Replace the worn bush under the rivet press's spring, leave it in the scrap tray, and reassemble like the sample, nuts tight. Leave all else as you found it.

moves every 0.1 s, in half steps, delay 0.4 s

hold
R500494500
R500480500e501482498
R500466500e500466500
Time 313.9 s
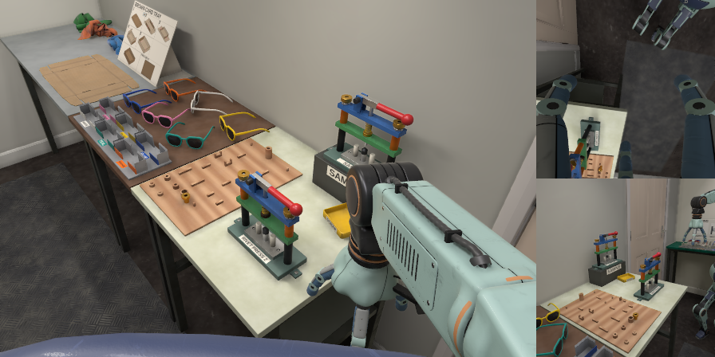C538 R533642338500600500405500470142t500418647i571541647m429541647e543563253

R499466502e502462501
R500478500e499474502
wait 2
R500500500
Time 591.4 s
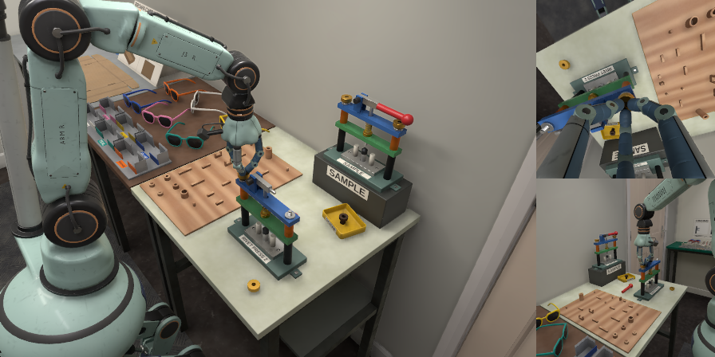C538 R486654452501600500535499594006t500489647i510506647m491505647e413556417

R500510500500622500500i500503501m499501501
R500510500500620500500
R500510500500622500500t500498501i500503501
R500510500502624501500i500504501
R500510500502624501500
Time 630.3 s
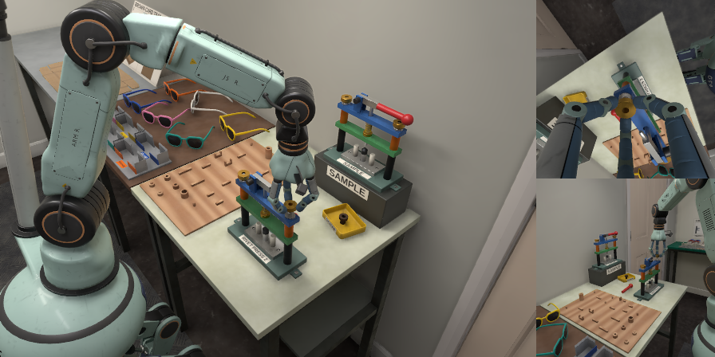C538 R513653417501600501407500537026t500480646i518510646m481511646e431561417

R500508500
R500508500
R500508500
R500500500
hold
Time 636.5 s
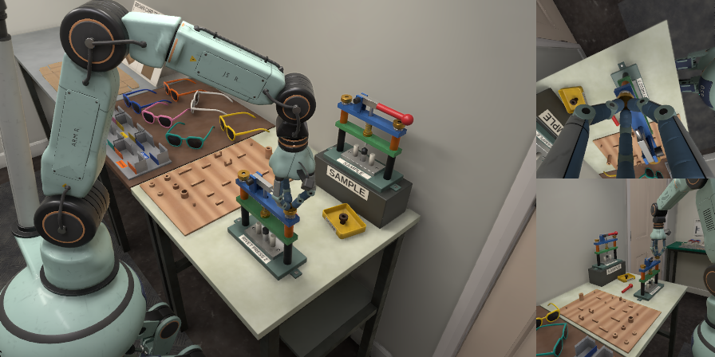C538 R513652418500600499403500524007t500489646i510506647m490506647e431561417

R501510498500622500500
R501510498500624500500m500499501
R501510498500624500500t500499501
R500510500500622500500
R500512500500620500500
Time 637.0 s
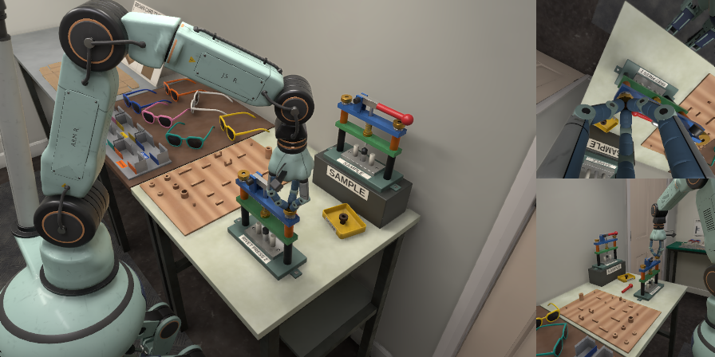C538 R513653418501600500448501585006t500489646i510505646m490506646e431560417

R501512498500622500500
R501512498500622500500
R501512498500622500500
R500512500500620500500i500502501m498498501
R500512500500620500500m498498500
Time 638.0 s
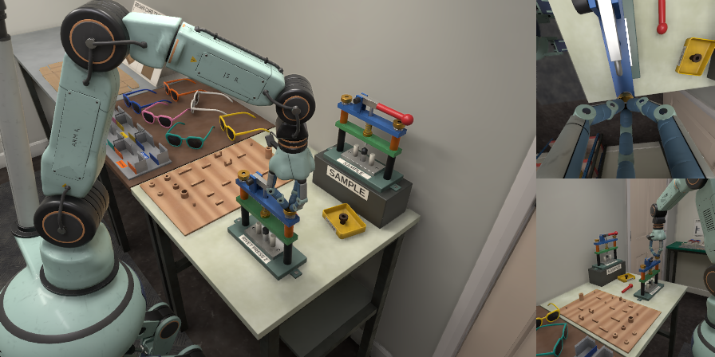C538 R513653418501600499597499477005t500489646i510505646m491506647e431561417

R498512499500622500500
R498512499500622500500m499500501
R500512500500622500500t500497501m499501501
R500512500500622500500i500502501
R500512500500620500500
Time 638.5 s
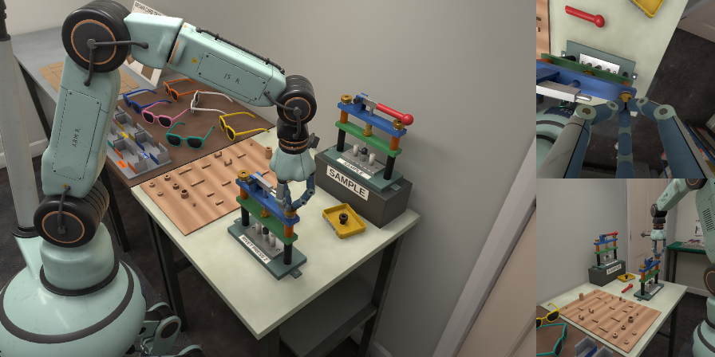C538 R513653418500600500533500406005t500490646i510505646m490504646e432561417

R500512500500620500500
R500510500500614500500i500503501m499502501
R500502500500574500500
R500492500499526502500
Rm499502501
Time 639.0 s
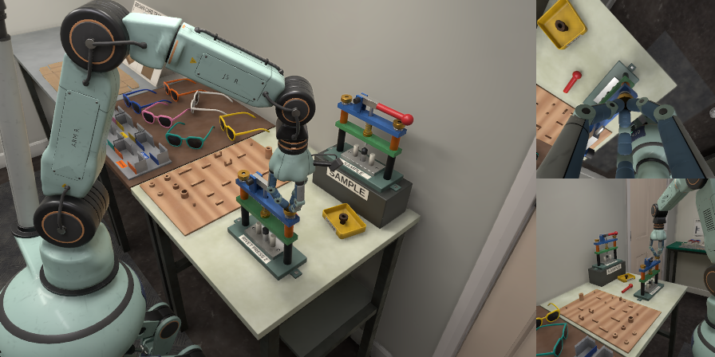C538 R513653418501600500422501437006t500489646i510505646m490504646e431561417

R500496500t500501500i500499500m501500500
hold
Rt500502499
R500500500500492500500
R500500500500450500500
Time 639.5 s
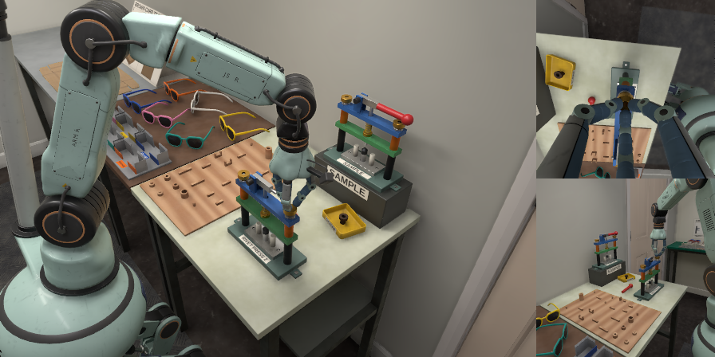C538 R513652417500600500403500476008t500487647i510507647m490506647e431561417

R500500500500406500500
R500500500502386501500
R500500500502380501500
R500500500500378500500
R500500500500378500500
R500500500500380500500
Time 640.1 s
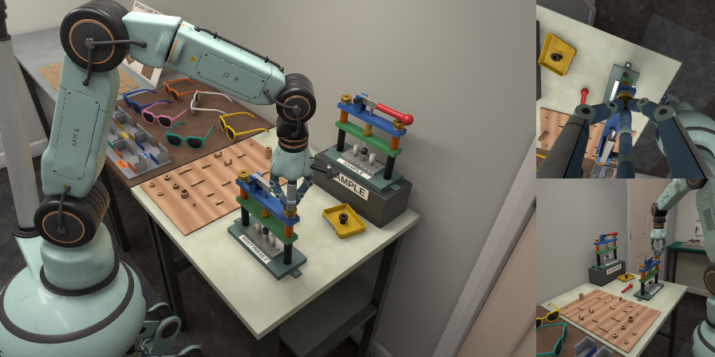C538 R513652418500600500424500436006t500489646i510506647m490506647e431561417

R500500500502380501500
R500500500501380503500
R500500500499380502500
R500500500500382500500
R500500500500380500500
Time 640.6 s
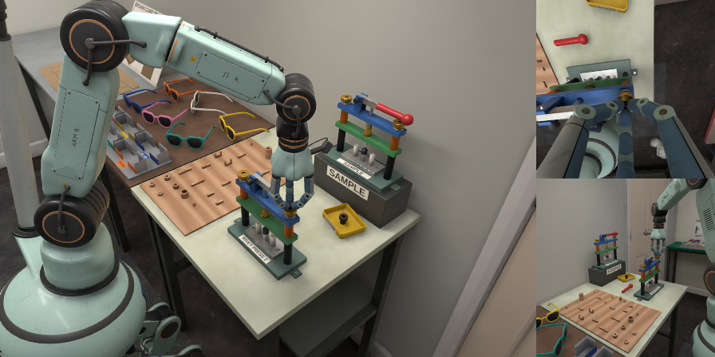C538 R513652418500600500525500403006t500489646i510506647m490506647e431561417

R500500500500380500500
R500500500502382501500
R500500500501380503500
R500500500499378502500
R500500500500382500500
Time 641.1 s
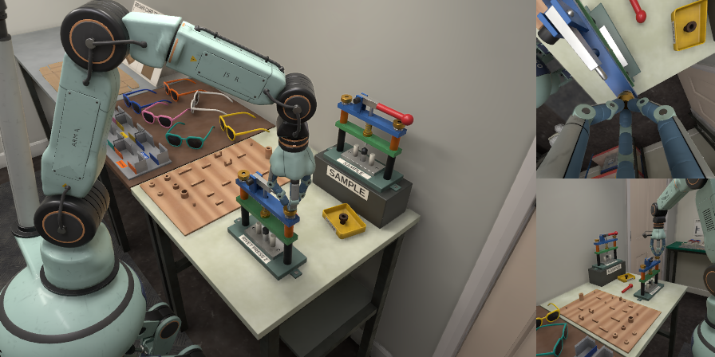C538 R513652417500600499595500470006t500489646i510506647m490506647e431561417

R500500500500382500500
R500500500500382500500
R500500500500382500500
R500500500500382500500
R500500500500380500500
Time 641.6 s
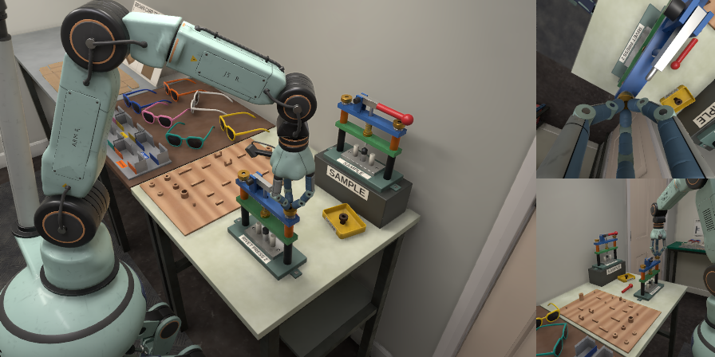C538 R513652418500600499569500572006t500489646i510506647m490506647e431561417

R500500500500378500500
R500500500499378502500
R500500500499382502500
R500502500502388501500
R500510500502430501500
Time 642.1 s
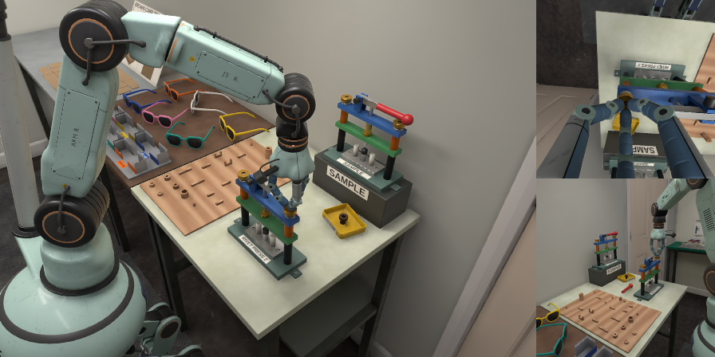C538 R513652418501600500466501594006t500489646i510506647m490506647e431560417

R500518500500482500500
R501514503498546499500
R501512503500596500500i500499500
R502510501500620500500m499500500
R502510501500622500500
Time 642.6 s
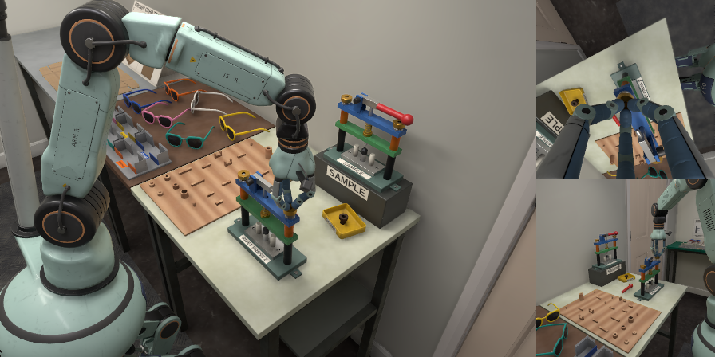C538 R513653417500600500403500525006t500489646i510506647m490506647e431561417

R502510501498624499500i500501500
R503510499498622499500
R503510499500620500500t500499501
R501510498500624500500m498500501
R501510498500624500500i499501501
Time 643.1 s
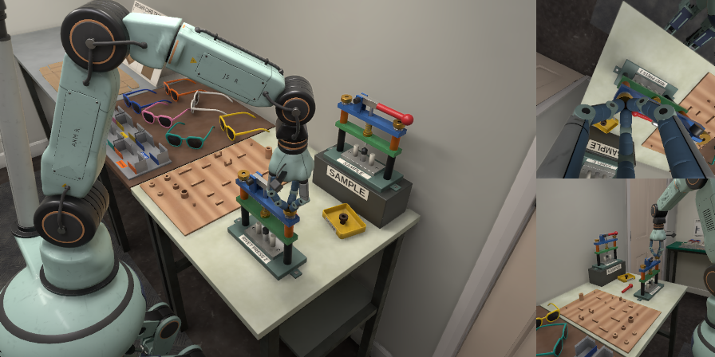C538 R513653418500600500459500591005t500489646i510505646m491506646e431561417

R500510500500624500500
R500510500498624499500
R501510498498624499500t500498501m498499501
R501510498500622500500i500501501
R499510497500624500500
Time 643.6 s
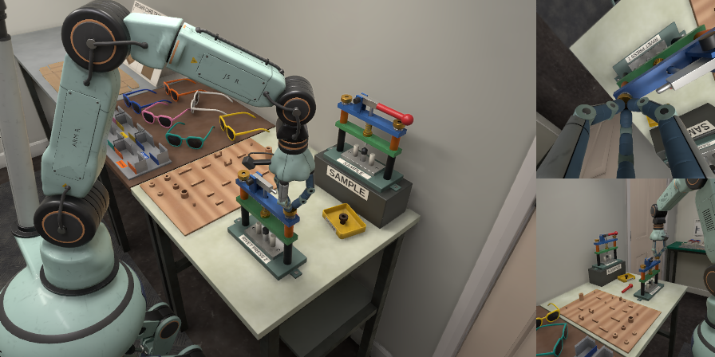C538 R513653418500600500563500577005t500490646i510505646m491506646e432561417

R499510497500622500500t500497501m498499501
R498510499500622500500
R498510499499624502500t500497502
R498510499499624502500m497499502
R498510499500622500500
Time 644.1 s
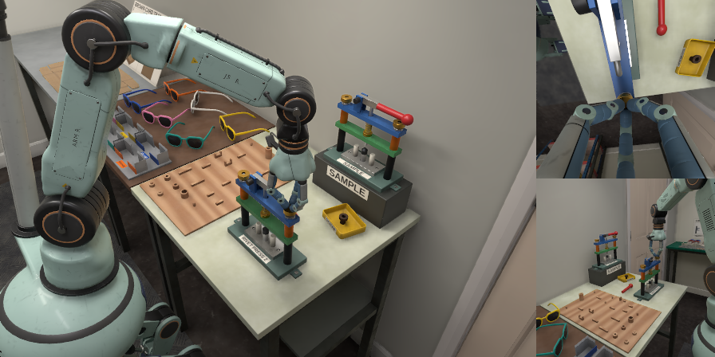C538 R513653418500600500597500477005t500490646i510505646m491506646e432561417

R498512499500624500500i500502501
R497512501500622500500
R497512501499622502500t500497501
R499512502499622502500
R499512502500624500500t500496501m496499501
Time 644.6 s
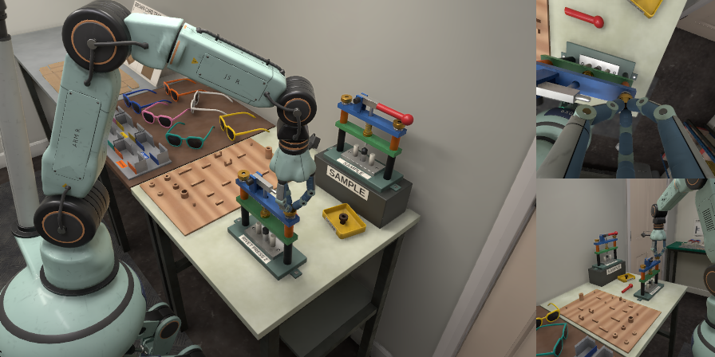C538 R513653418500600500532500405005t500489647i510505647m491506647e432561417

R499512502500624500500
R499510502500612500500
R499502502500572500500
R501492503500528500500i501503501
R499492502m497500501
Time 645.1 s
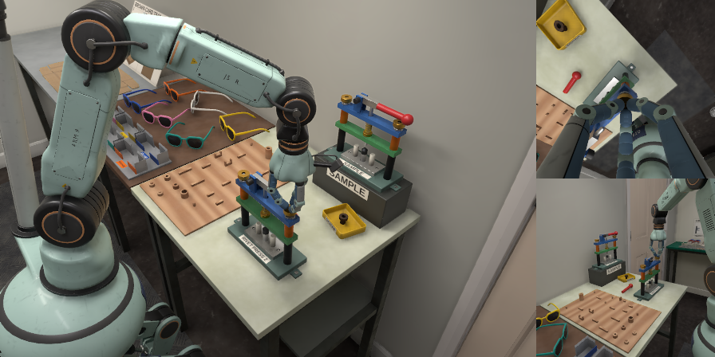C538 R513653417501600500421501438006t500489647i509505647m491506647e431561417

Rt500502500i500499500m501501500
Rt500503499m502501499
Ri500498499
R502500501500492500500m502500499
R502500501500452500500m501500500
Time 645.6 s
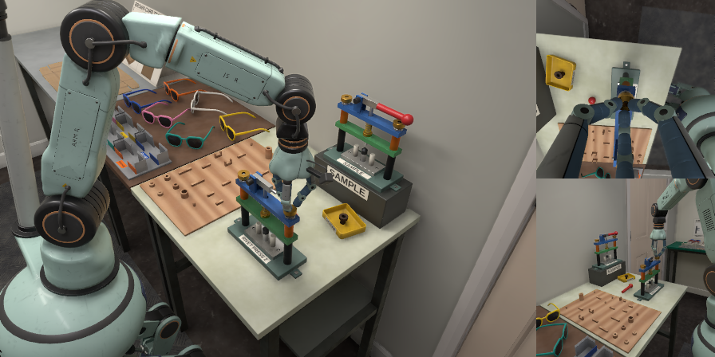C538 R513652418501600500403501477011t500486648i510508647m488505648e431560417

R500500500500408500500
R500500500500384500500
R500500500499380502500
R500500500499378502500
R500500500500382500500
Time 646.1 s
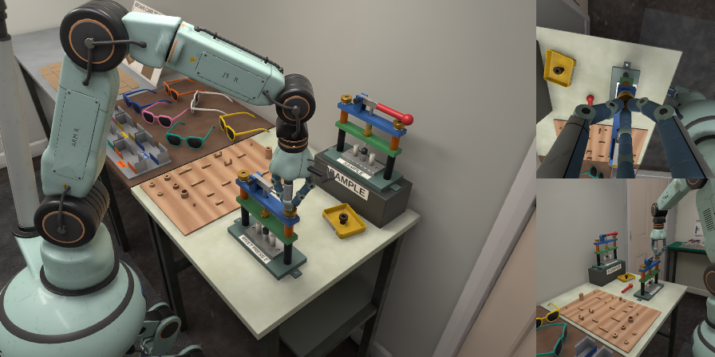C538 R513652418501600500411500454006t500489647i510505646m490506647e431560417

R500500500500380500500
R500500500500382500500
R500500500500378500500
R500500500500378500500
R500500500499380502500
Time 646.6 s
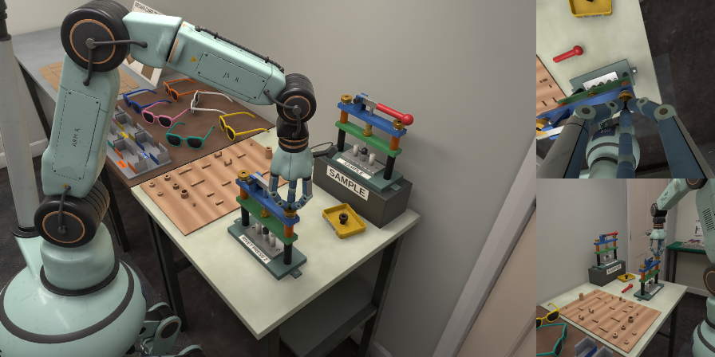C538 R513652418500600500492500400006t500489647i510505646m490506647e431561417

R500500500499380502500
R500500500500378500500
R500500500500378500500
R500500500500380500500
R500500500499382502500
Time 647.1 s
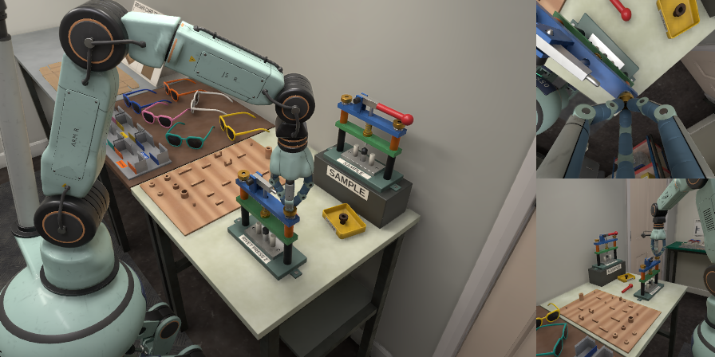C538 R513652418501600499591499457006t500489647i510505646m490506647e431561417

R500500500499380502500
R500500500500380500500
R500500500500378500500
R500500500500380500500
R500500500500380500500
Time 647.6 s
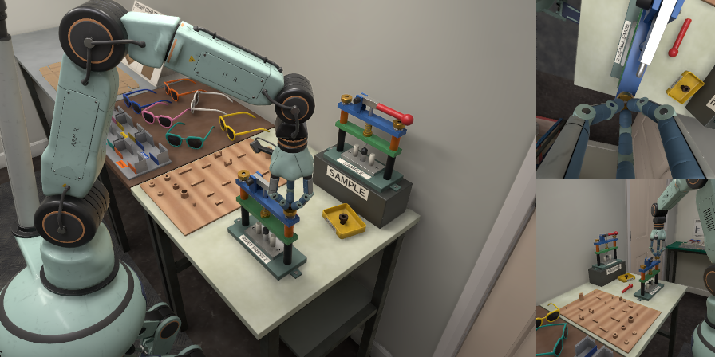C538 R513652418501600500578500563006t500489647i510505646m490506647e431560417

R500500500500378500500
R500500500500380500500
R500500500500380500500
R500500500500378500500
R500502500500388500500
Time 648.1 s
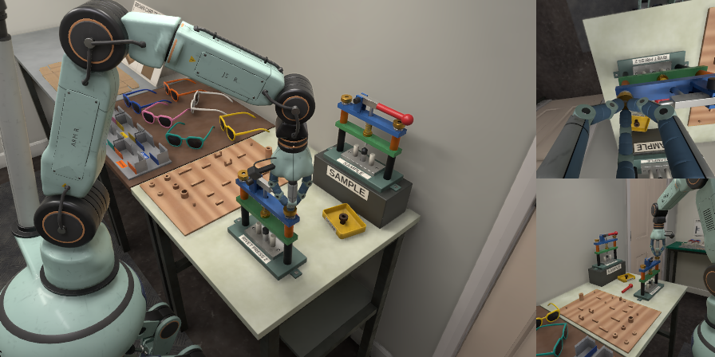C538 R513652418501600500488500599006t500489647i510505646m490506647e431560417

R501510498500428500500
R501518498498484499500
R502514501500546500500
R500510500500594500500
R500510500500616500500
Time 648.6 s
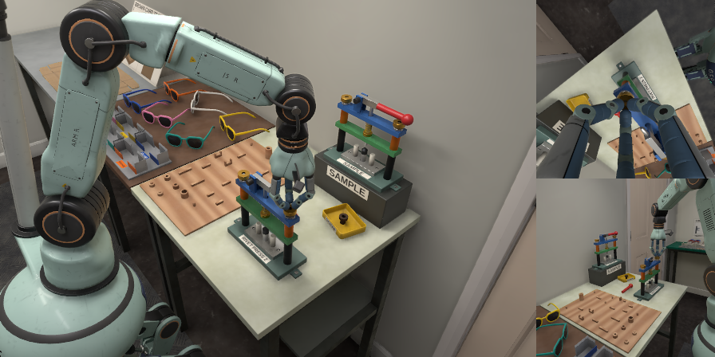C538 R513652418500600501406500534006t500489647i510505646m490506647e431561417

R500510500500622500500
R500510500502622501500i499501501m499499501
R500510500502624501500
R500510500499622502500m498499501
R500510500499624502500
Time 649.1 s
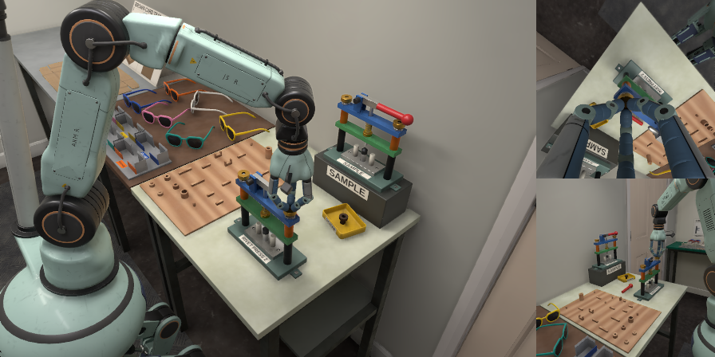C538 R513653418501600500439501579006t500489646i510505646m491506646e431561417

R500512500500624500500t500500501
R500512500500624500500i499502501
R500512500502622501500
R502512501502624501500m498500500
R502512501500624500500i499502500
